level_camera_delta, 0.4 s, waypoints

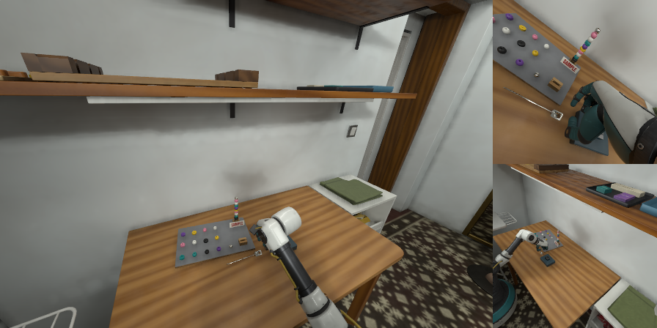R 81 570 515, -3 100 -1, -34 0 94, 14, tips 17 25 106, 21 66 122, 7 43 75, -10 40 66, -21 39 60. Base. Camera 628, 1 40 92, 100 -3 0

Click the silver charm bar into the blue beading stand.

R478519483503501491502t500499500i500505503m500500500r500500499l500500500 B500500500
